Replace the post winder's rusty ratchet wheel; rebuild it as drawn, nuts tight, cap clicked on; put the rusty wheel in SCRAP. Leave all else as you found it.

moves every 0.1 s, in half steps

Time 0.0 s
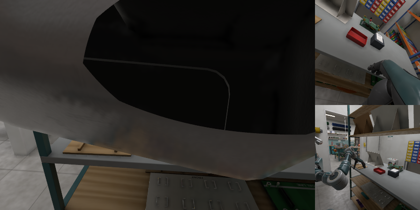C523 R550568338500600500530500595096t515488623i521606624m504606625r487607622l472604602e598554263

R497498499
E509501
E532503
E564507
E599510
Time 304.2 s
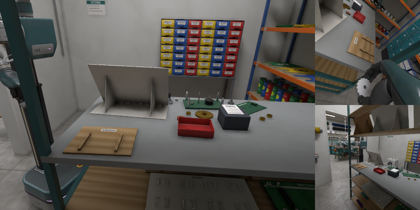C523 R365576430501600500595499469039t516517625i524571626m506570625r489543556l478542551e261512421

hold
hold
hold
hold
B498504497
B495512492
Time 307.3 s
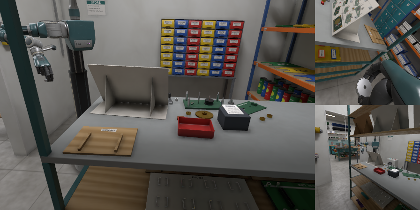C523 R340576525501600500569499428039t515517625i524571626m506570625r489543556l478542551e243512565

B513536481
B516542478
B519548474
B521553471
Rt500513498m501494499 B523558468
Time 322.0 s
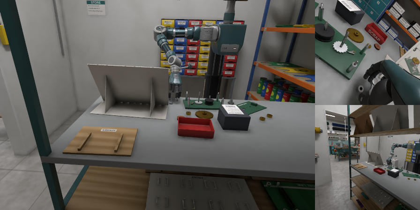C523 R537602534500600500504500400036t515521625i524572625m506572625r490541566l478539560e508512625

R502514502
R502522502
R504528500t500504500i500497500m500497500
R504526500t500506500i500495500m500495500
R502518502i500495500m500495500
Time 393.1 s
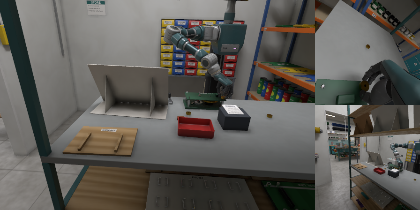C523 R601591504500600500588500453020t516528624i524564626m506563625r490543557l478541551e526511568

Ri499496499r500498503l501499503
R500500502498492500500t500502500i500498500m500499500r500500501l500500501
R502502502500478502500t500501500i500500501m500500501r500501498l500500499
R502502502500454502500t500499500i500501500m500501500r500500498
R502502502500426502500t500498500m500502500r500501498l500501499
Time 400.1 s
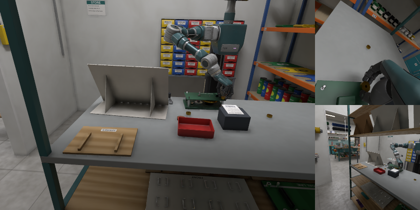C523 R602592505501600500589499455020t516528624i524563625m506565625r490543556l478542551e526510568

R498502498498460504500t500499500i500501500m500501500
R498502498498432504500t499499500i500501500m500502500
R500502500500410504500t499498500i500502500m500503500
R502502502500396502500t499498500i500501500m500503500
R502500504500388502500t500496500i500504500m500505500r500499502l500499501
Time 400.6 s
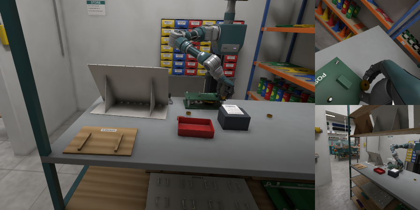C523 R601592504500600499597500523027t516526625i524568625m506568626r490543556l478542551e533517561

R502500506502386502500t499496500i500504500r500498504l501497503
R504498504502386502500i499504500r500499503l500499504
R504498502500386502500i500502500r500499506l500499503
R504498502500386504500l500499506
R502498504500386504500r500499505
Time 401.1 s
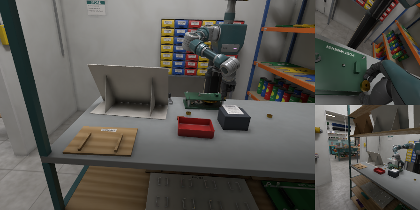C523 R602592504501600499531501595034t515522625i524572625m506572626r490541563l478539557e553520546

R502498504500386504500r500500502
R500498502500386504500r500500502
R502498502500386504500
R500498502498386504500e535466484
R502498500498386504500
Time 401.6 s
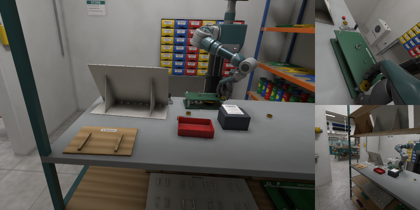C523 R602592505502600499435502576033t515522625i524572625m505569625r490540566l478539559e566515540

R500498500498388504500
R496504500498388504500
R496504500498386502500m501502500e482462507
R502496502500386502500
R506494504500388502500
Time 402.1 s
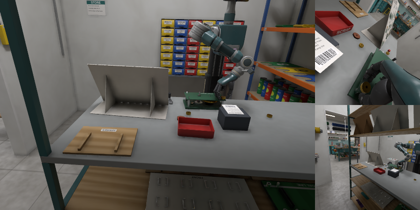C523 R601592504500600500401500485034t515522625i524572625m507572625r490540566l478539559e563505542

R504496502500388502500
R502500502500388500500e432482533
R502500502498388500500e422496542
R502500504498388500500e411506553
R502500504500388500500e404524565
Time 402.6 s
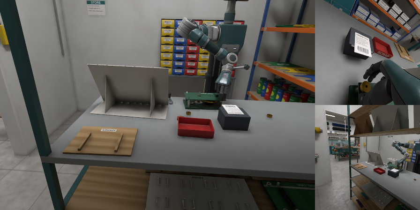C523 R601592505500600500461500408034t515522625i524572625m507572625r490540566l478539559e546501551

R500496502498390500500e406526573
R498498500498390500500t500503500i500498500m500498500
R500500502498394500500t500506500i500495500m500495500
R502500500500398500500e487452521
R502498498498426498500t500505500i500495500m500495500
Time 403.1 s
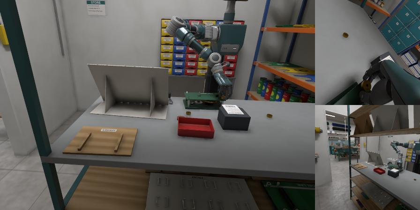C523 R601592505499600500553501415025t515527625i524567625m507567625r490540566l478539559e531499564

Rt500501500i499500500m499500500
R500498500500520498500t501514496i499495498m499495498r500500499l501500499
R500500500502566500500t502527490i498489496m499490495r500500497l501500497e490550501
R500498500500598498500t503534485i498485495m500486494e501564490
R502496496498612498500t503533485i498485495m500485493r500500497
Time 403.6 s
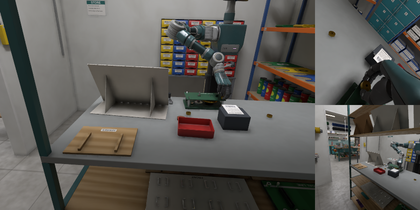C523 R601592505501600500513500401018t516531624i523564624m506565624r490540563l479539557e530504563

R500496496498618500500t503533485i498484495m499484493r500500497l501501497
R500496496500618500500t503532486i498485495m499485494
R500496496500618500500t503529488i498488496m499487495r500500497
R500496498500618500500t502524491i498491498m500490497r500501497l500500498e583518442
R500498500500618502500t502519494i499494499m500493498l500500498
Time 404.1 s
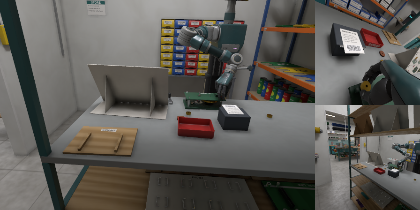C523 R602592505501600499421500438018t515530624i524563625m506564624r490541559l479540553e547513549

R500498500502618502500t502514496i499496499m500495499r500501497
R498498502502618500500t502510497i499498499m500497499l500501499e570504466
R500498502502618500500t502507498i499500499m500498499r500501498l500501499e572474468
R500498502500618500500t501506498e561470475
R500498502500618500500t502510498i500498500m500497499r499501500l500501500
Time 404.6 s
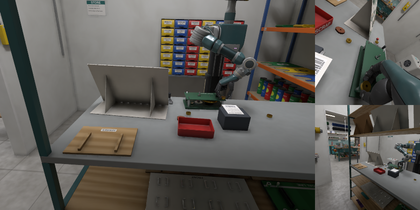C523 R601592504500600499407501537021t515529624i523564624m506565625r490542556l479541551e564512541

R500498504500618498500t502516495i499494498m500493497e524510491
R502498504502616498500t503525491i499489497m500488495e516508495
R502498504500616498500
R506500506500618498500t506524492i499493498r500501499l500500499
R504500504498618496500t504521493
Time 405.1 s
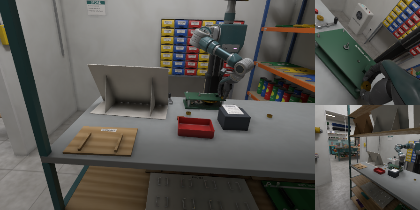C523 R601592504499600500485500599018t517531624i524562624m507565625r490543556l478542551e565515541

R504500504498616496500t502519494i499494498m499489496
R504500502500616498500t501516494i499494498m499491496
R504500502500616498500t500514496i499495499m499492497
R502500500500616498500t500513496
R502500500498616498500t499515495i499494498m500491497
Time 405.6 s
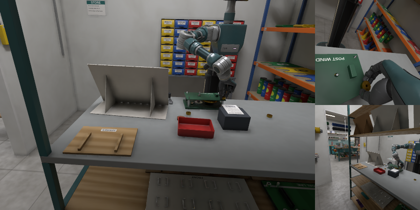C523 R601592505500600500578500562018t518531624i524564625m506565625r490543556l478541551e546518550

R502500500498616498500
R502500498498616498500
R502498498498608498500t499516495m499491496
R502498498498590498500
R502498496498578500500t498517494i499493498m499490496
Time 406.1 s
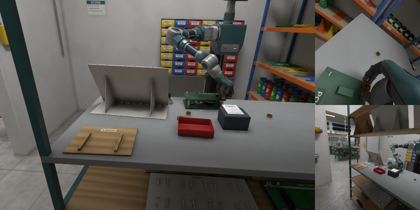C523 R601592505500600501597500475018t518531624i524563624m506565624r490543556l478541551e529514565

R502498496498564500500t498518494
R502498496496536500500t498519494i499492498
R500498496496512500500i498493498
hold
Rt498518494i499495498m500492496e504490496
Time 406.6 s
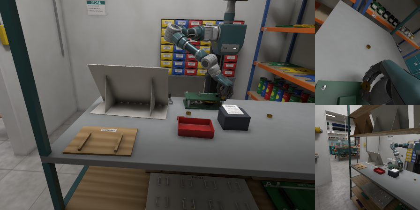C523 R602592505501600500588499453018t518530624i523562624m506564624r490543556l478541551e527509567

R500498496t497517495i499495499m500492497
hold
hold
R500500496498484502500t498511497i500497499m500495498
R498500496498464504500t500502499i500499499m500499499
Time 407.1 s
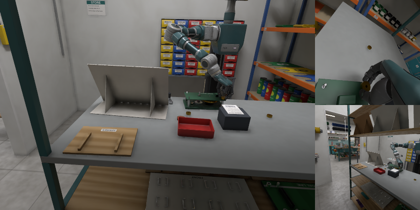C523 R602592505501600500591499459019t518530624i524563625m506565625r490543556l478541551e527509567

R498500496498436504500t500499500i500501500m500501500
R500502498500414502500t499498500i500501500m500501500
R500502500500398502500t498498500i500501500m500502500
R502500502500388502500t498498500i500501500m500503500
R502500504500384502500t499495500i500504500m500505500r500499502l500499501
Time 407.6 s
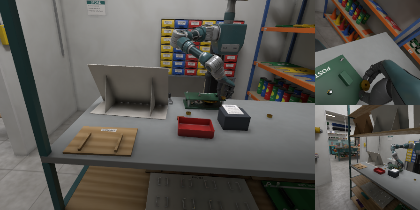C523 R601592504500600499592500539026t518527624i524567625m506568625r490543556l478541551e536517558

R502500504500386502500t498495500i499504500r500500504l501497503
R502498504500386502500i500505500r500499505l501498505
R504498504502384502500i500501500r500499503
R502498502502384504500r500497504
R502498502500386504500t499500500r500498504l500501503
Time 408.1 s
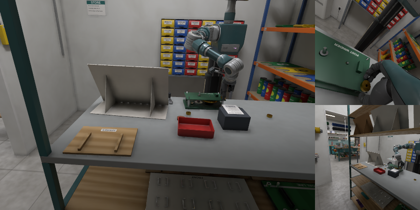C523 R601592504501600499516500599034t516522624i524571625m506571625r490540562l478539556e557519544

R502496502500386504500
R502496504500384504500r500500502l500500502
R500498502500384504500r500500502l500500501
R500498502500386504500i500501500
R500498500498388504500m500501501l501500501e506466496
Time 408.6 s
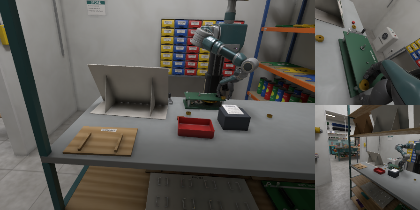C523 R603592505501600500424501565031t515522624i524571625m505566623r490540566l478540559e567514540

R496500498498388502500m501505502
R494504500500386502500m502506502
R500498502500386502500
R504496504498388502500m501500500
R506498504498388502500m499499500
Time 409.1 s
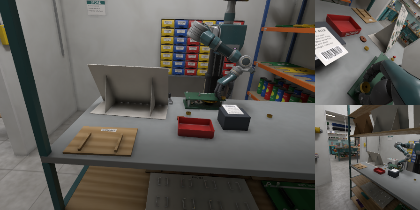C523 R601592505500600500405500469034t515522624i524571625m507572626r490540566l479540559e561505542

R504498502498388502500
R502498502500388500500e426484540
R500498502500388500500e413506552
R500500502500388500500e405520563
R500500502498388500500e404528573
